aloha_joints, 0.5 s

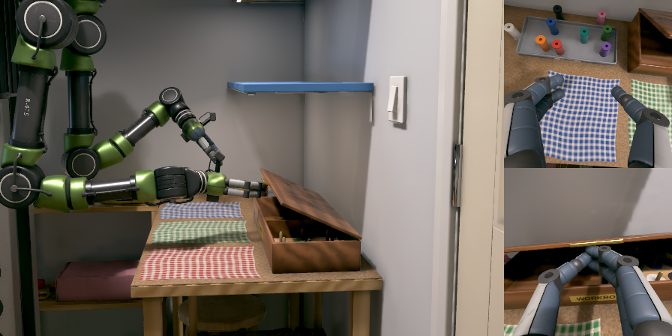R joints -2 -18 113 74 -39 20, 565 -145 136, 99 -1 -13, -1 -100 0, 0, tips 0 -3 144, 12 5 146, -12 5 146. L joints 21 -9 136 52 -101 78, 473 250 162, 61 0 -79, 0 -100 0, 70, tips 0 44 145, 12 -43 146, -12 -43 146. Torso joints 578. Base. Camera 406 -1711 410, 9 99 -14, 100 -9 -1
[0.373, -0.163, 2.377, 0.903, -1.769, 1.353, 0.55, 0.000, 0.044, 0.145, 0.012, -0.043, 0.146, -0.012, -0.043, 0.146, -0.032, -0.320, 1.981, 1.298, -0.682, 0.357, 0.00, 0.000, -0.003, 0.144, 0.012, 0.005, 0.146, -0.012, 0.005, 0.146, 0.578, 0.000, 0.000, 0.000]

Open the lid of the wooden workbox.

[0.373, -0.163, 2.376, 0.903, -1.769, 1.353, 0.56, 0.000, 0.044, 0.145, 0.012, -0.043, 0.147, -0.012, -0.043, 0.147, -0.032, -0.302, 1.993, 1.271, -0.688, 0.389, 0.00, 0.000, -0.003, 0.144, 0.012, 0.003, 0.145, -0.012, 0.003, 0.145, 0.578, 0.000, 0.000, 0.000]
